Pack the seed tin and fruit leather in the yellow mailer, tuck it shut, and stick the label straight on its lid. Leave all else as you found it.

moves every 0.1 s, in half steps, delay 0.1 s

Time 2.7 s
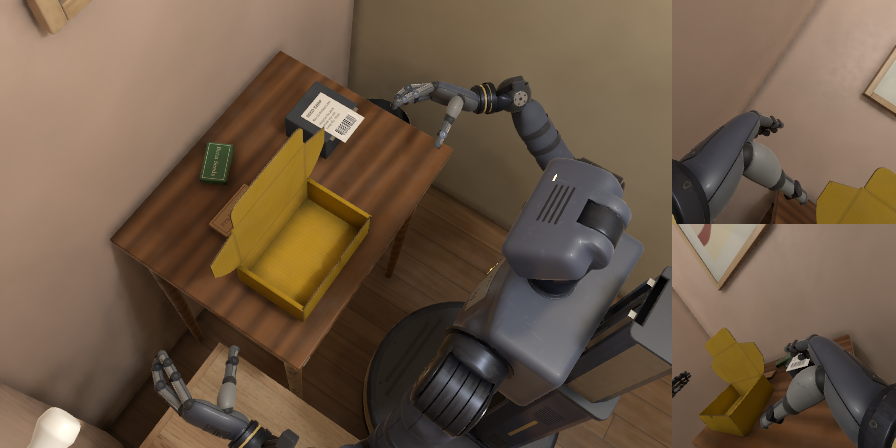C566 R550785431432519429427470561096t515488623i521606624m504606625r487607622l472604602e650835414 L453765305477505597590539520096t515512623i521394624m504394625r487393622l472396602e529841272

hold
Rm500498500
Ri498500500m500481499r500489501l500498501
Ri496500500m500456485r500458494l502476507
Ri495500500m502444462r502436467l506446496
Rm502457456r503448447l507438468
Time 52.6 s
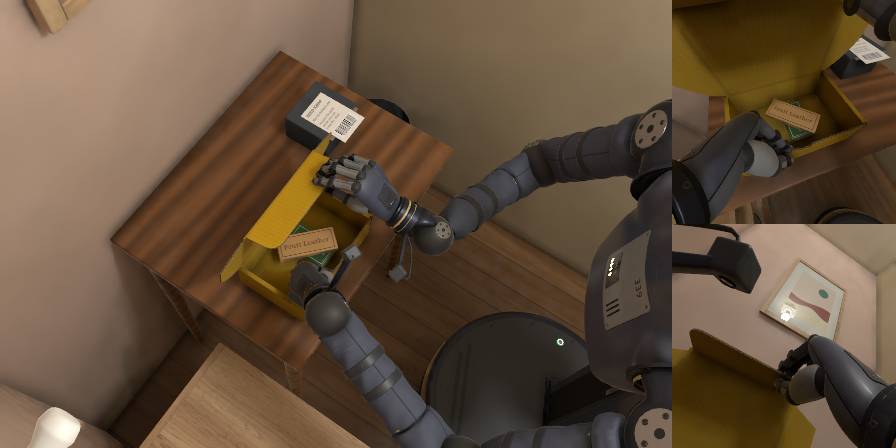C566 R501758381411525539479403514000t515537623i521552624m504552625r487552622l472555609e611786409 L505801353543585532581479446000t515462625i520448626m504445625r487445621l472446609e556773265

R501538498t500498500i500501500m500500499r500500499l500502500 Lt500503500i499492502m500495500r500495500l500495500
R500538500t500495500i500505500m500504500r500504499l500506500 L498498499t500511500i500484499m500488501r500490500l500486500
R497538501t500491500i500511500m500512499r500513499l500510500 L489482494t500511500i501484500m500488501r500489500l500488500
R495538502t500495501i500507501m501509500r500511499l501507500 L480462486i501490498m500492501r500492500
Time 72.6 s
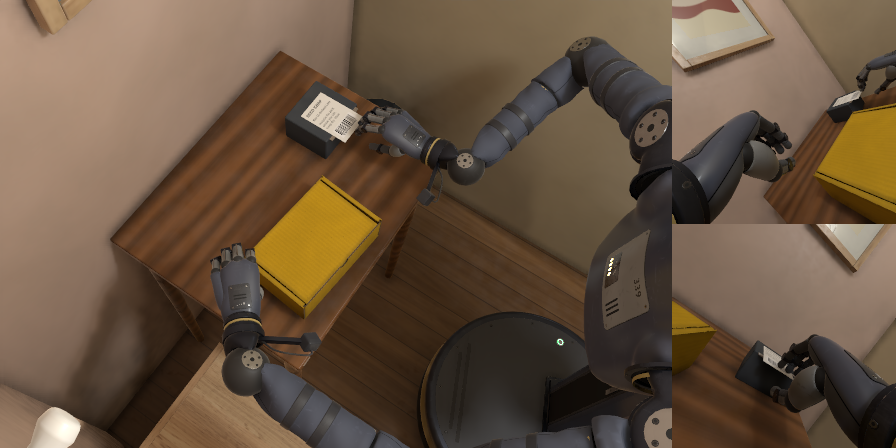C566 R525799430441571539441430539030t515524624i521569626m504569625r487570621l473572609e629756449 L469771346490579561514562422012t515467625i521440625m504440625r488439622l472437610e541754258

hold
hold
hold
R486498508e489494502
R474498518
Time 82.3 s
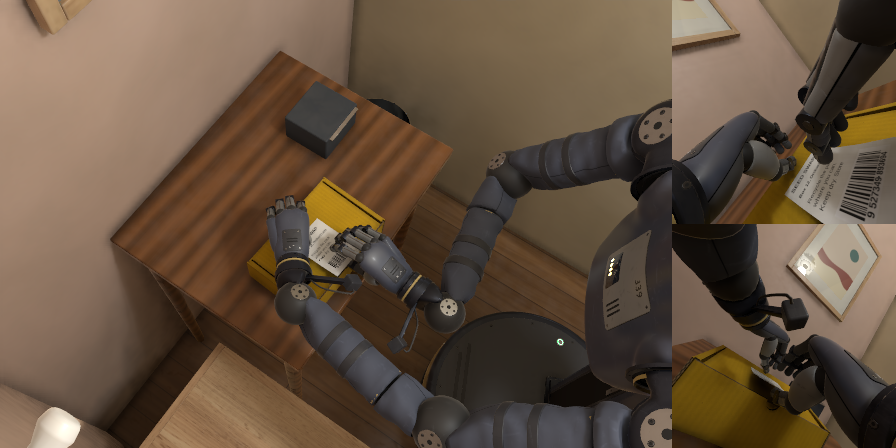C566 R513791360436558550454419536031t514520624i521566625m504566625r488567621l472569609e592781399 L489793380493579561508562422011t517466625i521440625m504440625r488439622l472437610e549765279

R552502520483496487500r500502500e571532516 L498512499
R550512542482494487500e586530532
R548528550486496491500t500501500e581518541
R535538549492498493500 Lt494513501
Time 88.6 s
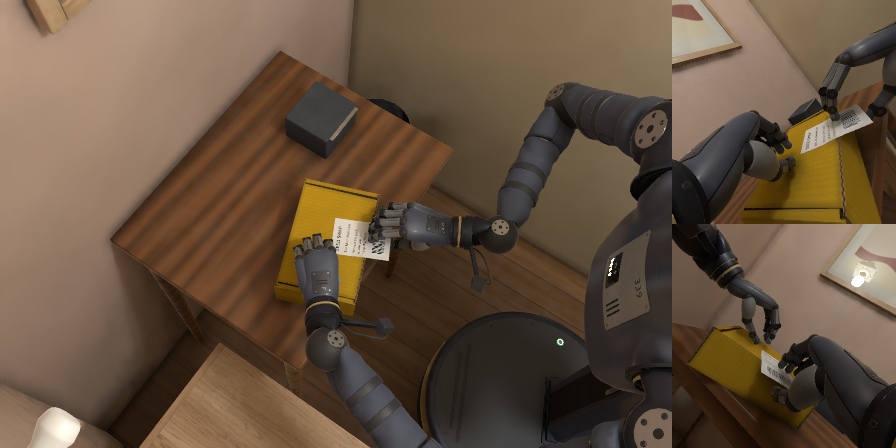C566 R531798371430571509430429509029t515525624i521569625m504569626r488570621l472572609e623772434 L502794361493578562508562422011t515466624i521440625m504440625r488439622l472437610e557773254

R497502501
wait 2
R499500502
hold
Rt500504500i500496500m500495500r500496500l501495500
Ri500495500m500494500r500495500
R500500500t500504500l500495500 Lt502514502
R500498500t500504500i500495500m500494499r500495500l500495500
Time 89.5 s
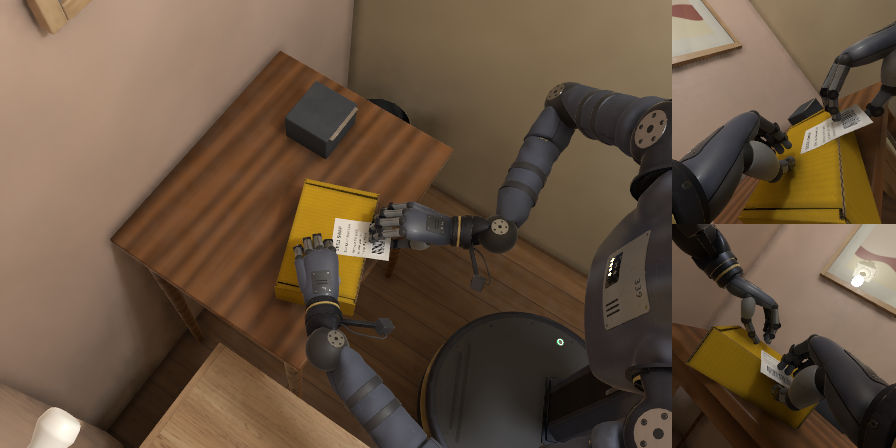C566 R531798371430571509430429509022t515528624i521565625m504564626r488566621l473568609e623772434 L502794361493578562508562422011t515466624i521440625m504440625r488439622l472437610e557773254

Ri500495500m500494500r500495500l500495500
R497498501t500503500i500495500r500495500l500495500
R497496501t500503500i500495500m500495500r500495500l500495500
Rt500503500i500495500m500494500r500495500l500495500
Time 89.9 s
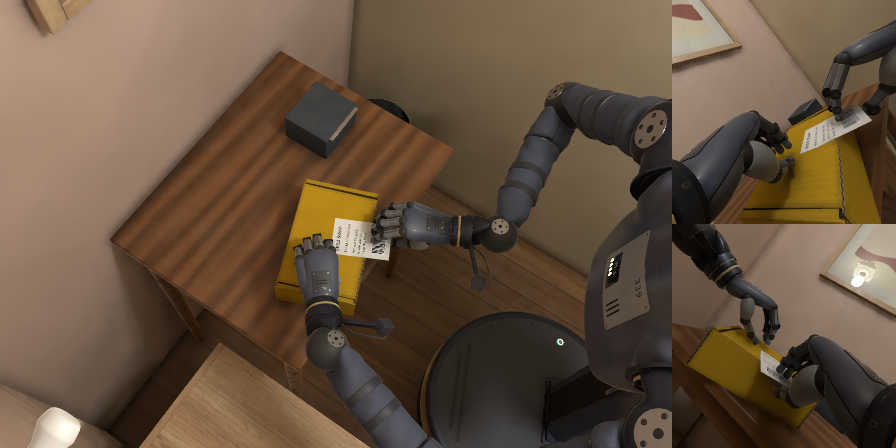C566 R531798371430571509430429509013t515531624i521560625m504558626r488561622l472562609e623772435 L502794361493578562508562422011t515466623i521440625m504440625r488439622l472437610e557773254

R500498500t500504500i500495500r500495500l500495500
R500498500t500504500i500494500m500499500r500495500l500495500
Rt500504500i500494500r500495500l500495500 Lt501514503
Rt500504500r500496500
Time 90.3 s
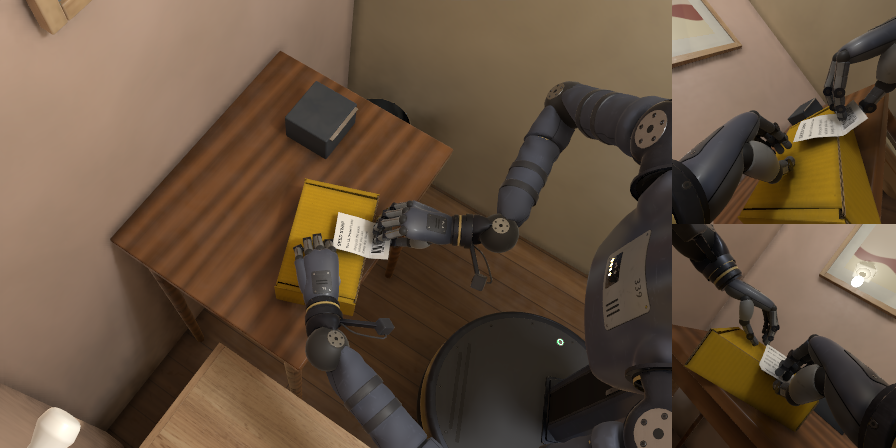C566 R531797371430571509430429509004t515535624i521554626m504555626r488555622l472556609e623772435 L502794361493578562508562422011t515466623i521440625m504440625r488439622l472437610e557773254

R497498501t500505500i500498499
R493484502t500505500
R489470502t500503499i500496499m500498499r500495500l500496500
R487456501t501508496i500495498m500497498 Lt502513503
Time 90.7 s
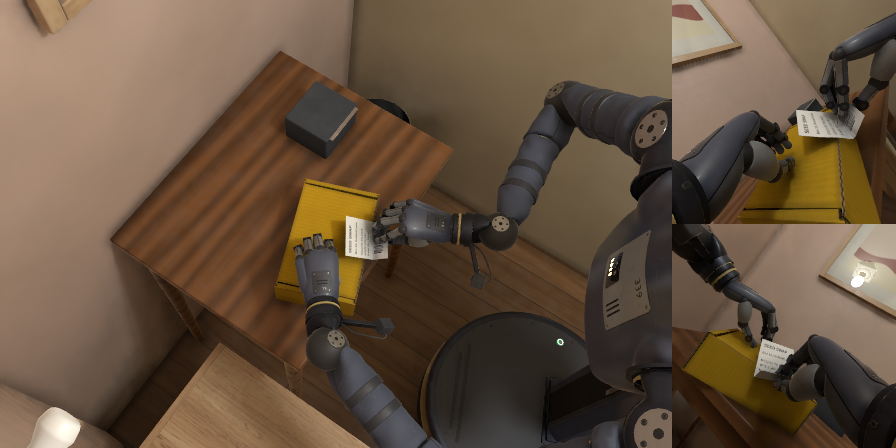C566 R530795371430571509430429509000t515538625i520550625m504555626r488551622l472553609e623772435 L502794361493578562508562422011t515466624i521440625m504440625r488439622l472437610e557773254

R487448501t502513494i500492497m500495498
R487442501m500497499e478484509 L504514501
R486440503e473482509
R489436502t501512496e474484507
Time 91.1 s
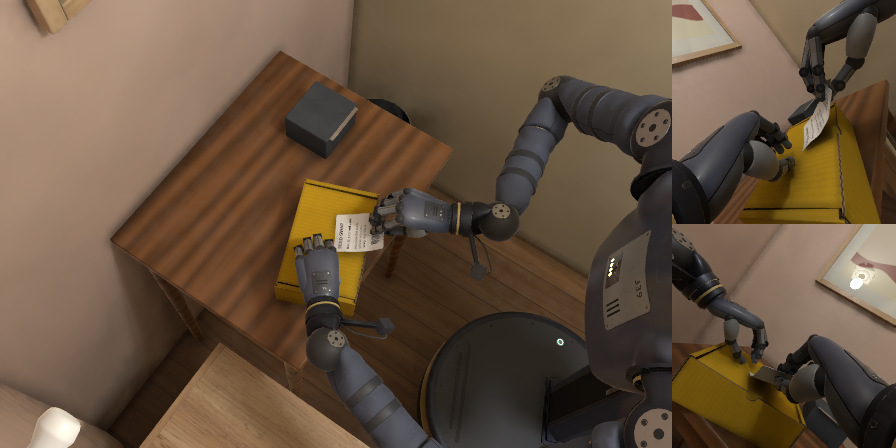C566 R528783371430571509430429509000t516539623i522549625m504553625r488547622l472549609e619770436 L502794361493578562508562422011t515466624i521440625m504440625r488439622l472437610e557773254

R491438501i498491497e476486506
R496460500m500497499 Lt502514502
Rt501512496
hold
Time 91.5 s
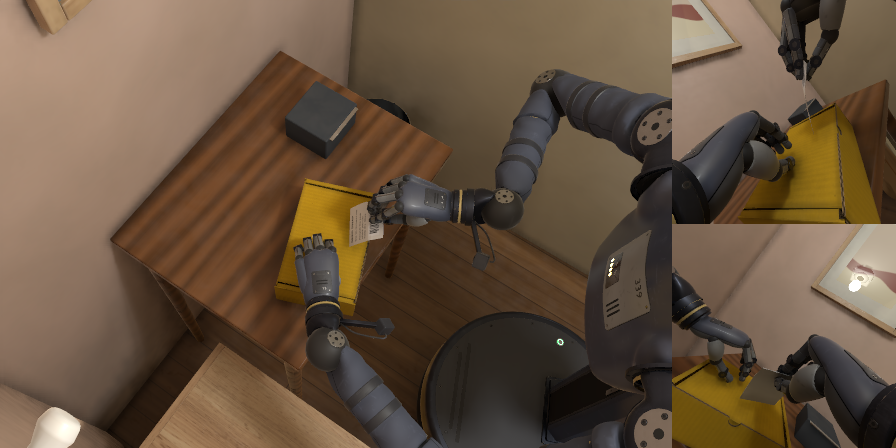C566 R526773372430571509430430509000t515539624i521548625m504553625r488547622l472549609e614767437 L502794361493578562508562422011t515466624i521440625m504440625r488439622l472437610e557773254

hold
L498514506
L490512509
L481512516
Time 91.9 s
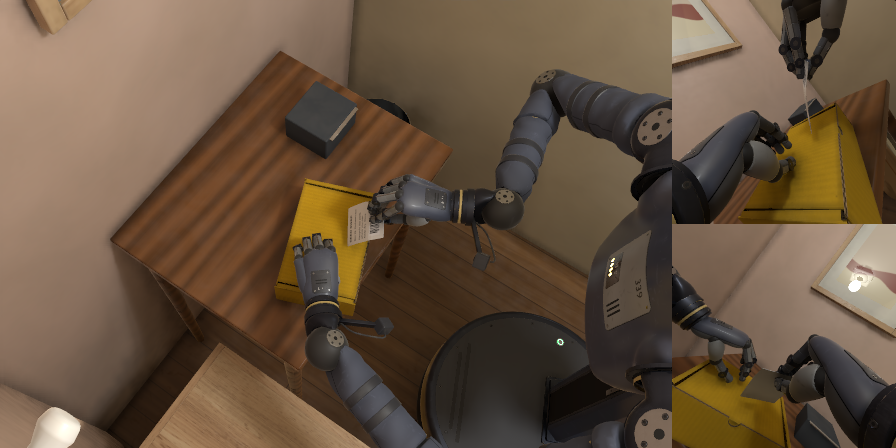C566 R526773372430571509430429509000t515539624i521548625m504553625r488547622l472549609e614767437 L502794362493578562508562422012t517467624i521440625m504440625r488439622l472437610e557773254

L473512522
L467514526t496510502
L465514525t493509502
L466514522t491509502
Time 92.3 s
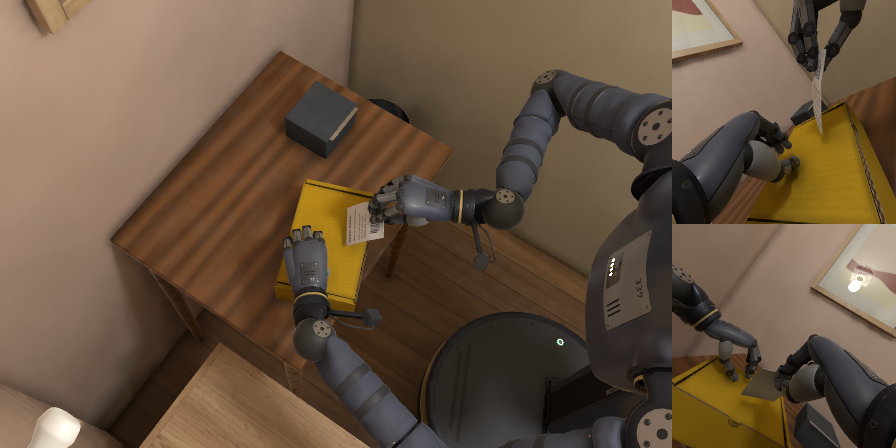C566 R527773372430571509430429509000t515539624i521548625m504553625r488547622l472549609e614767437 L497793366494579562508562422014t522469625i521440625m504440625r488439622l472437610e554771260

L472512517t490509501
L483498511t489509501
R493502502 L490484503t489509501
R476502506501502503500 L492470493
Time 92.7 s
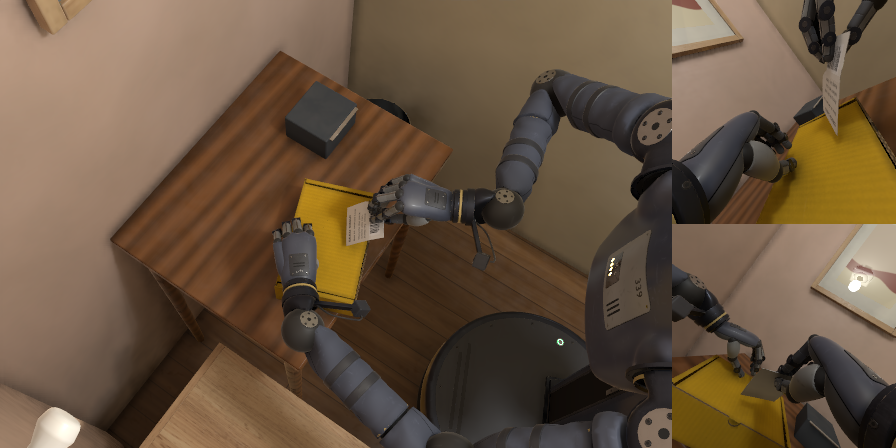C566 R526773372430571509430430509000t515539624i521548625m504553625r488547622l472549609e615767437 L492793369494579561509562422016t514471625i521440625m504440625r488439622l472437610e551769266

R459502508502504507500t502514495i499493497m501496498 L492462482500498500500t498500500
R445502509503506510500 L485458473500494500500t504493499
R440504512503508510500 L475456465500488500500t505492499
R437504515502508511500e470506482 L468460460500484500500t504493499
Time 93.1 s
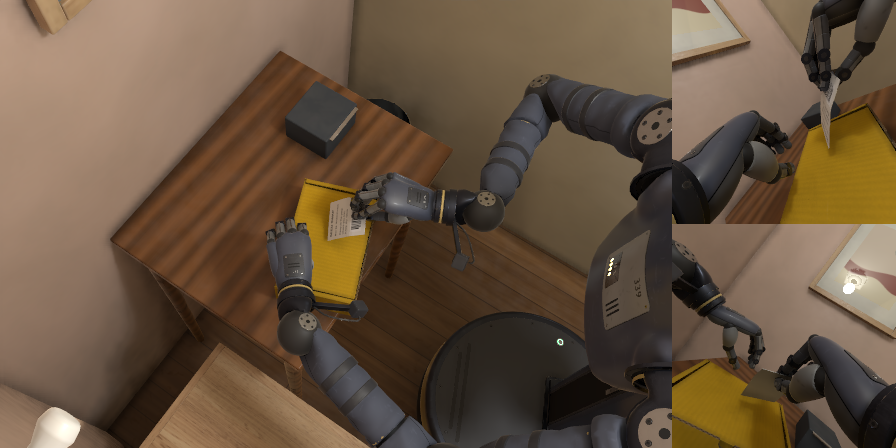C566 R517773374427567512434426510000t515539624i520548625m504553625r488547622l472549609e612768435 L489784364492579561511561422017t512472625i521440625m504440625r488439622l472437610e549766261

R438504513502508511500e470504482 L465464461500484500500
R439504514500508511500e472504479 L471472468500486500500
R441504514501508509500 L479478477500488500500t501499500
R446504512501506509500 L490490488
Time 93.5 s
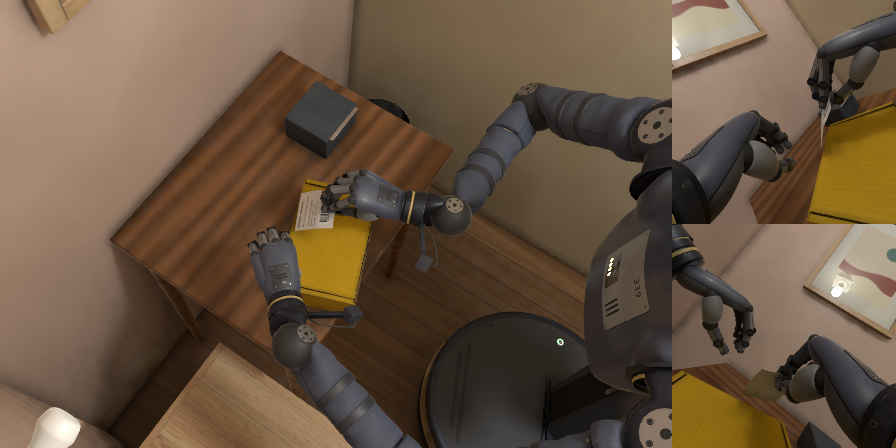C566 R503774377423561517440421514000t515539624i520548625m504553625r488547622l472549609e605769431 L482777357485579559520561424012t514467625i521440625m504440625r488439622l472437610e547762254

R454502508502506507500
R474500505502504505500 L500500500
R493500502
hold
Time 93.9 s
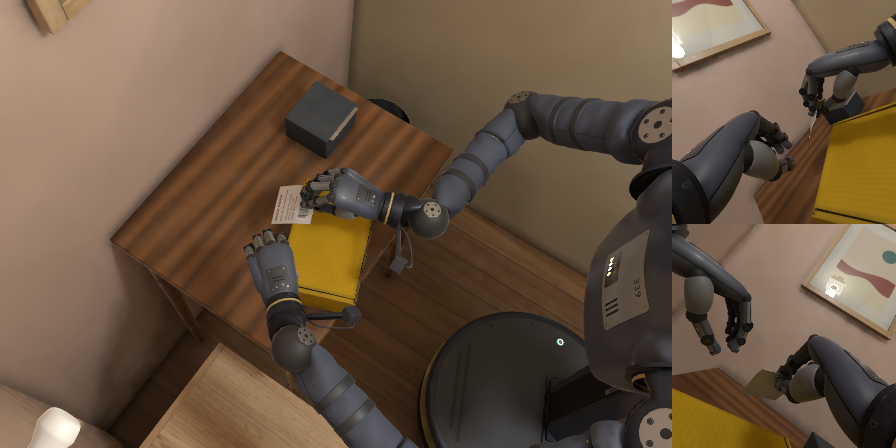C566 R495774379421557521444418514000t515539624i520548625m504553625r488547622l472549609e601770427 L481777356484579559521561424011t515466625i521440625m504440625r488439622l472437610e547761252

R502500501
hold
hold
R512500492496498500500
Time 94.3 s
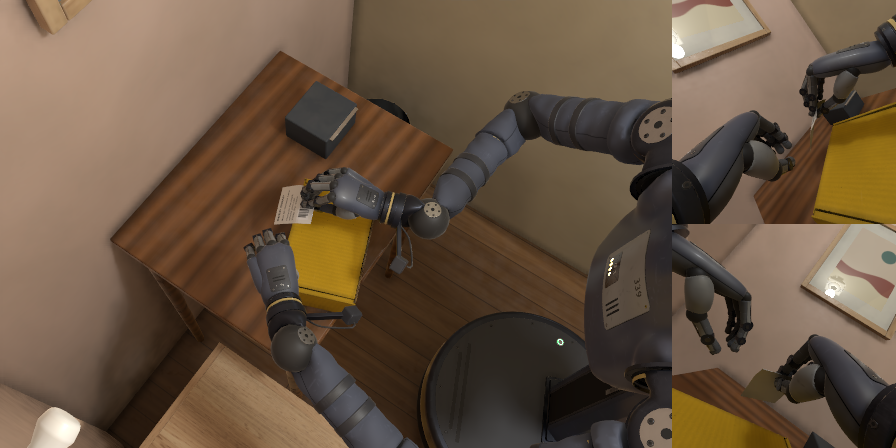C566 R495774379421557521445418514000t515539624i520548625m504553625r488547622l472549609e601770427 L481776356484579559521561424011t515466625i521440625m504440625r488439622l472437610e547761253

R526502482491498501500t503514495i500494498
R534502477489496502500e515510501
R535500475489496502500e515508501
R533502476490496503500e513508499
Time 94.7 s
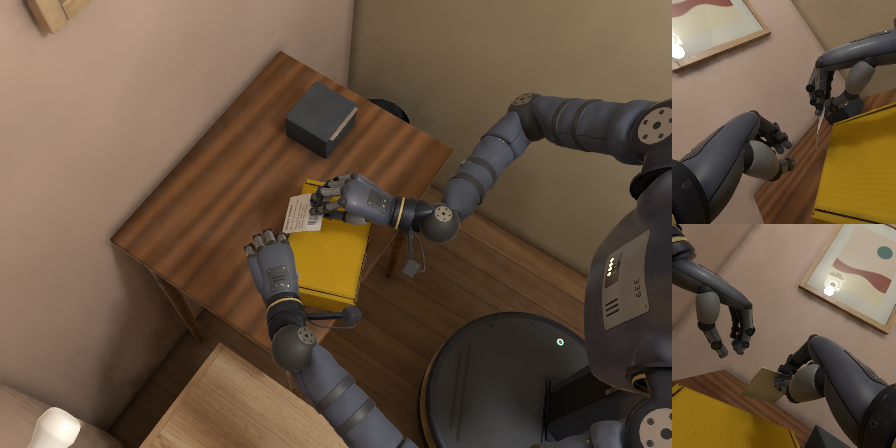C566 R500775375420558515445419519000t515539624i521549625m504553625r488547622l472549609e603772427 L482776356484579559521561424011t515466625i521440625m504440625r488439622l472437610e547761253

R527504480493498502500
R515510489496500500500
R506516496
R511524498
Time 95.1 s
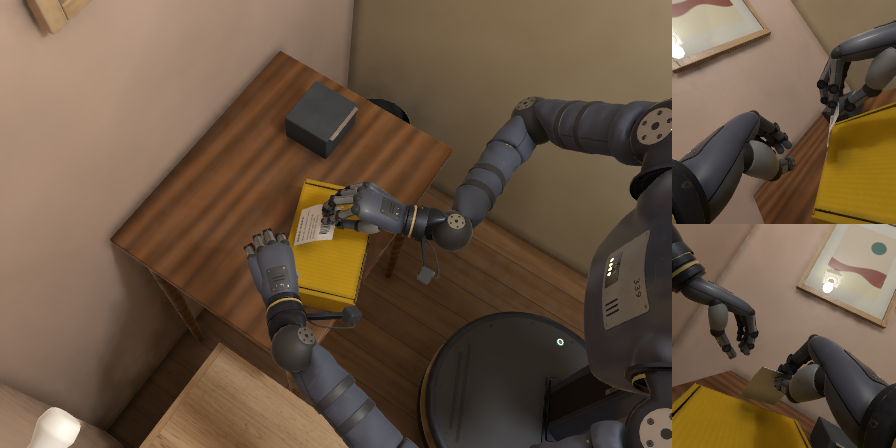C566 R505776371419557512446419522000t515539624i521549625m504553625r488547622l472549609e606774426 L482776356484579559521561424011t515466625i521440625m504440625r488439622l472437610e547761252

R523528496
R528528493
R526528495 L503500503
R521530495 L511506517
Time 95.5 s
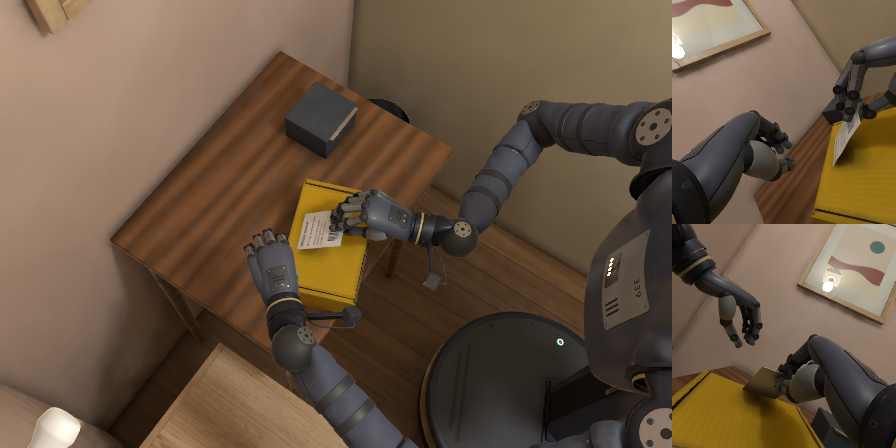C566 R510782370419557512446419522000t515539624i521549625m504553625r488547622l472549609e609776425 L482776356484579559521561424011t515466625i521440625m504440625r488439622l472437610e547761252

R517532496 L521514536500498500500
R514528497 L532520557
R511526498 L542526571500498500500e508518535
R509522499 L544532572502496501500
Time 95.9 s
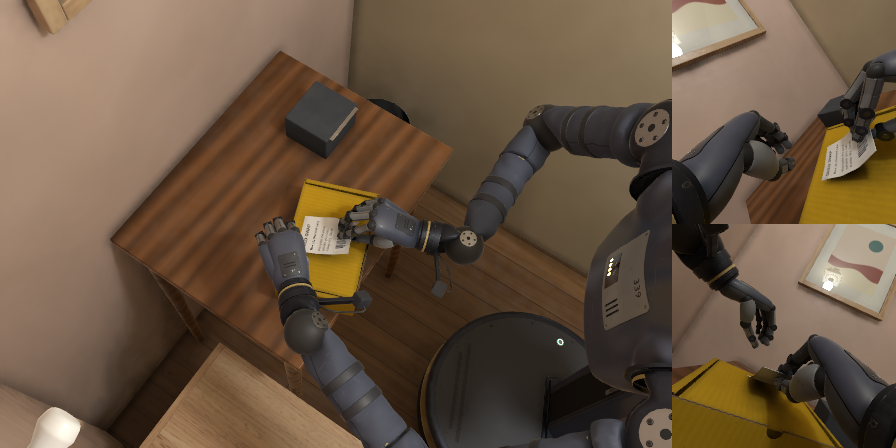C566 R513788370419557512446419522000t515539624i521549625m504553625r488547622l472549609e613778425 L487780365484579559522561424011t515466625i521440625m504440625r488439622l472437610e547763256

R507518498 L541536562
R503514499e499498502 L528538538499498502500
R501510498 L515538516
L505526504
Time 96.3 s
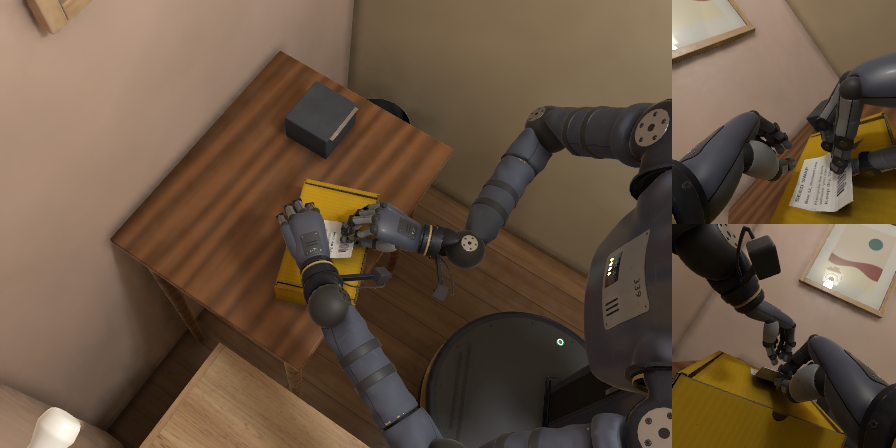C566 R514792369419557512446419522000t515539624i521549625m504553625r488547622l472549609e614778424 L494788376482579559523561425011t515466625i521440625m504440625r488439622l472437610e550767263

L500508500
hold
hold
hold
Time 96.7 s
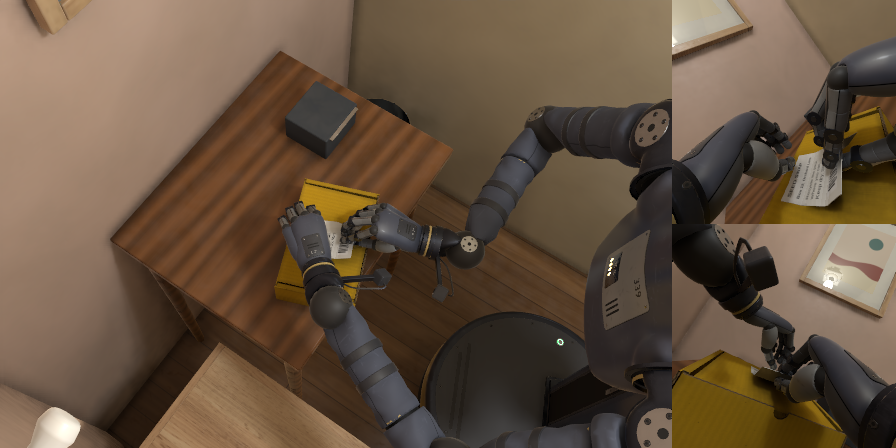C566 R514792369419557512446419522000t515539624i521549625m504553625r488547622l472549609e614778424 L494790376482579559523562425011t515466625i521440625m504440625r488439622l472437610e551768264

hold
R502498501
Rt504514495
hold
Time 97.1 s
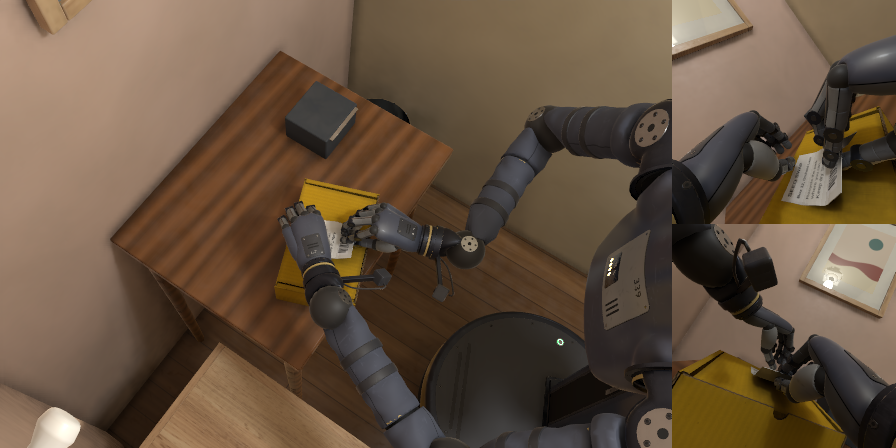C566 R514792369419557512446419522000t515539624i521549625m504553625r488547622l472549609e614778424 L494790376482579559523561425011t515466625i521440625m504440625r488439622l472437610e551768264

R501500498
hold
hold
L503512499
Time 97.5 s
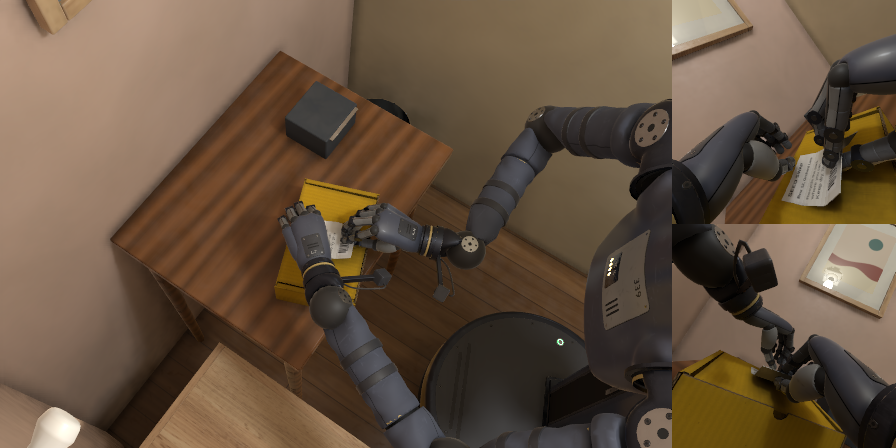C566 R514792369419557512446419522000t516539624i521549625m504553625r488547622l472549609e614778424 L494790376482579559523561425011t515466625i521440625m504440625r488439622l472437610e551768264

L503524497
L503528497
L501524496
L503518499t500502500
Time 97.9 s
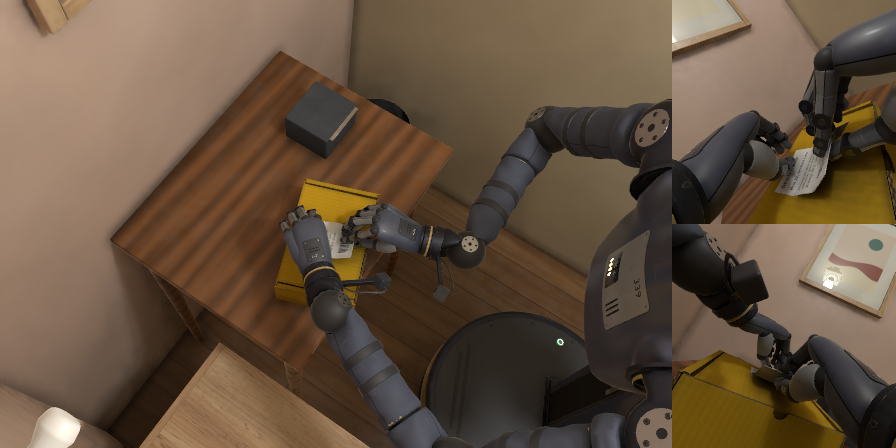C566 R514792369419557512446419522000t516540624i521550625m504552625r488547622l472549609e614778424 L495794376482579559523562425009t515464624i521440625m504440625r488439622l472437610e552770264

Rt502510497i500494498m500498499
Rt501503499i500498499m500499500 Lt499508501
Rt500499500i500501500m500501500r500501500l500501500 Lt499509502
Rt500498500i500502501m500502500r500503500l500503500 Lt499510502
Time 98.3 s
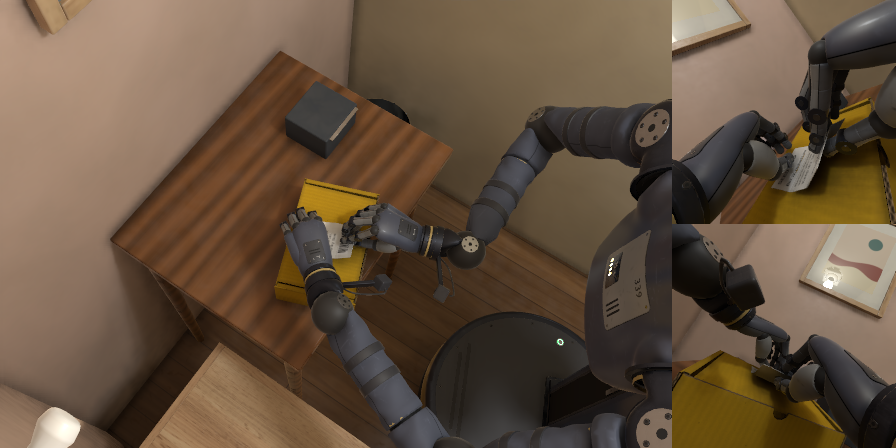C566 R514792369419557512446419522000t516539624i521550625m504552625r488547622l472549609e614778424 L495795376481579559523562425006t516461622i521440625m504440625r488439622l472437610e553771264

Rt500497500i500508502m500504500r500504500l500504500 Lt499511503
Rt500497500i500509502m500505500r500505500l500505500 Lt498512503
Rt500490500i500516500m500510500r500515500l500514500 Lt498513503
Rt500488500i500509499r500515501l500511500 L501508498t498514503
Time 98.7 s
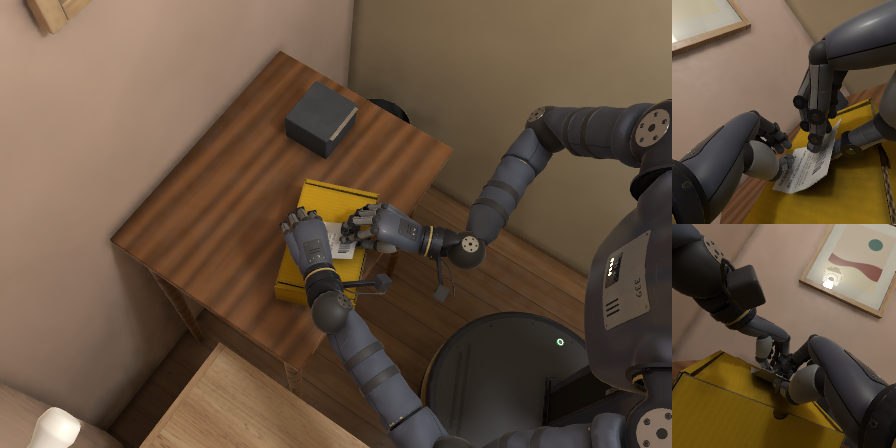C566 R515792369419557512446419522005t516535624i521553626m504557625r488551622l472554609e614778424 L495794376481578559523562425007t516462623i521440625m504440625r488439622l472437610e553771264

Rt499489500i500511500r500511500 Lt498514503
Rt499492499i500504499l501505500 Lt498515503
R504498500 Lt498516503
R516496497 Lt498516503
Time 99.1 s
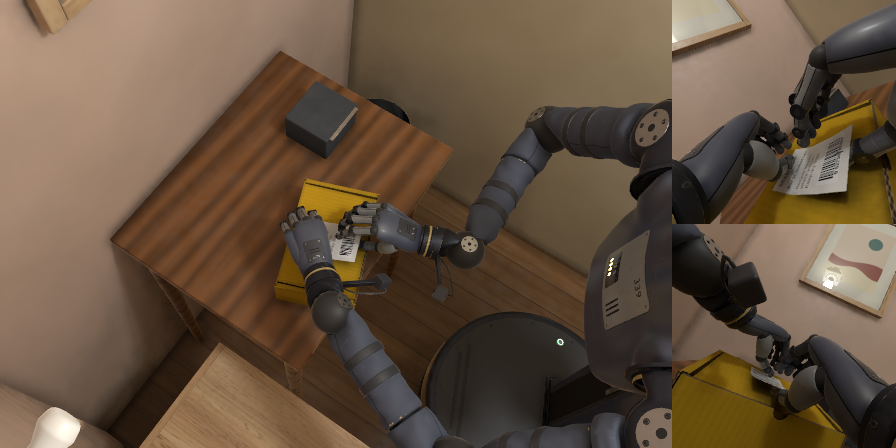C566 R514792369419557512446419522026t515523624i521565626m504564625r488565622l472565609e614778424 L495794376482578559523562425008t516463623i521440625m504440625r488439622l472437610e553770264

R530494494t500499500l500501500 Lt497517503
R538494489t500500501
R541494488t501494500i500506500m500507500r500507500l500507500 Lt494516503
R542492486498498499500 Lt493516503
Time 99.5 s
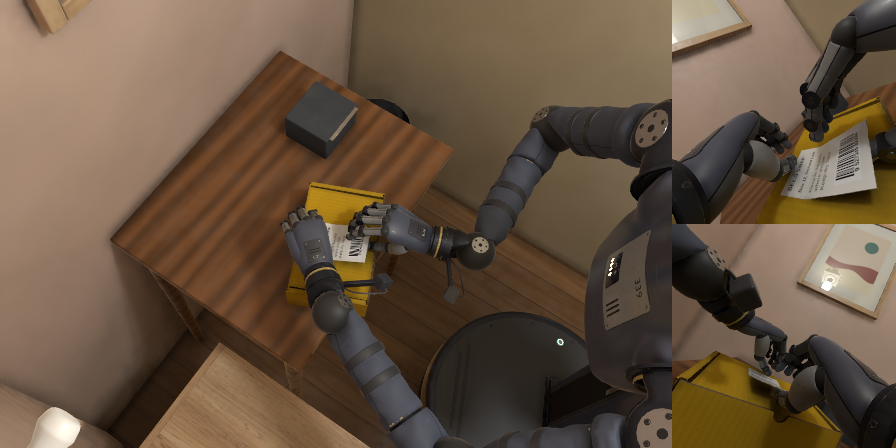C566 R520791368419557512446419522026t514523624i521565625m504564625r488565622l473567609e617779425 L495794376482578559523562425011t519466624i521440625m504440625r488439622l472437610e553770264

R542492486t501494500 Lt492515502
R535496487e512502502 Lt491515502
R528500487
R515500493t500501500 Lt492515502
